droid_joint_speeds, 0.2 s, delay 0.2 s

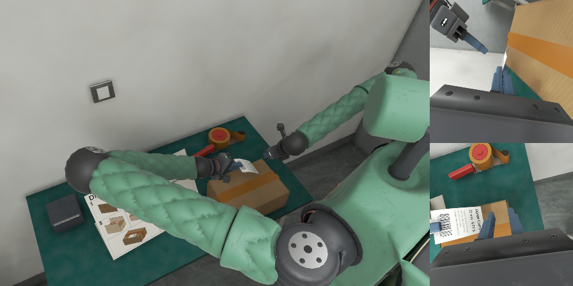R joints 66 61 -105 139 22 -82 102, 535 -247 221, 52 -11 -85, -20 -98 0, 29. L joints 90 26 -133 111 -145 -16 121, 571 -99 219, -18 -87 -45, 9 44 -89, 0. Torso joints 920. Base. Camera -6 591 1375, 48 -45 -75, -65 -76 5

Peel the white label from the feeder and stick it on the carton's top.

[0.00, 0.00, 0.00, 0.00, 0.00, 0.00, 0.00, 0.74, 0.00, 0.00, -0.02, -0.02, 0.00, -0.03, 0.00, 1.00, 0.000, 0.000, 0.000, 0.00]
